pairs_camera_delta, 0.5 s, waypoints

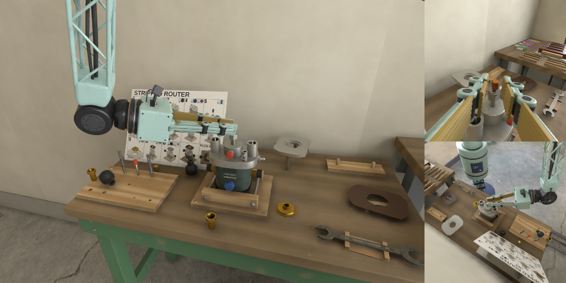R 40 -42 692, 95 9 29, 23 44 -87, 26. Base. Camera 1276, -6 -89 -45

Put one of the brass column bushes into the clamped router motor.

position x=-173 y=+30 z=+39 rotation rx=+1.7 ry=-5.4 rz=+29.1 | base forward=+0 left=+0 turn_left=+0.0
